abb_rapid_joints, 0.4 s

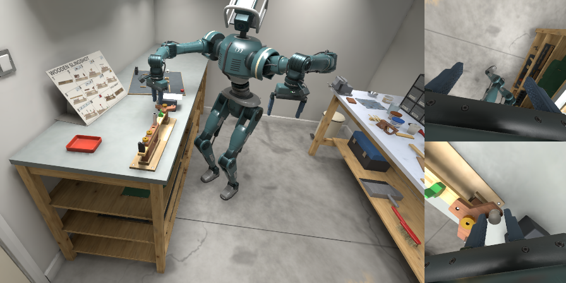R joints 87 13 -83 61 -96 94 35, 575 -74 127, 0 0 -100, 21 -98 0, 31. L joints 7 109 0 91 -71 97 -134, 353 535 268, -1 0 -100, 71 -71 -1, 110. Torso joints 405. Base. Camera 1170 898 690, -60 -54 -58, -72 69 10
T_ROB_R: MoveAbsJ [86.8,13.2,-82.7,60.9,-95.9,93.9,35.4], vmax, fine, tool0;
T_ROB_R: g_MoveTo 31.4;
T_ROB_L: MoveAbsJ [7.2,109.3,-0.1,91.3,-70.8,97.2,-133.9], vmax, fine, tool0;
T_ROB_L: g_MoveTo 110.0;
Set_torso [405.0];
Set_base [0.0,0.0,0.0];

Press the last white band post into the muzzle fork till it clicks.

T_ROB_R: MoveAbsJ [88.2,22.9,-81.1,73.6,-93.8,97.3,38.4], vmax, fine, tool0;
T_ROB_R: g_MoveTo 35.4;
T_ROB_L: MoveAbsJ [7.2,109.3,0.0,91.3,-70.8,97.2,-133.8], vmax, fine, tool0;
Set_base [0.1,0.1,0.0];
